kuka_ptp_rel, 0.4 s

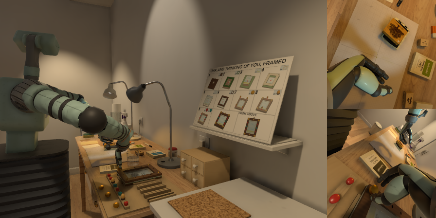R joints 58 59 -76 104 106 -46 -30, 415 -133 65, 1 -1 -100, 5 100 -1, 30, tips 13 18 105, 18 60 105, 3 61 106. L joints 62 67 -87 128 54 -88 -86, 447 241 112, 90 -15 -42, 33 -41 85, 13, tips 10 -16 105, 17 -43 105, 3 -42 105. Torso joints 270. Base. Camera 198 -1168 445, 41 91 -9, 91 -41 -1

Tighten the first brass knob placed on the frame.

R: PTP_REL {A1 5.74, A2 -12.37, A3 0.72, A4 -18.54, A5 27.59, A6 -39.23, A7 -37.23}
L: GRIP(13.2)
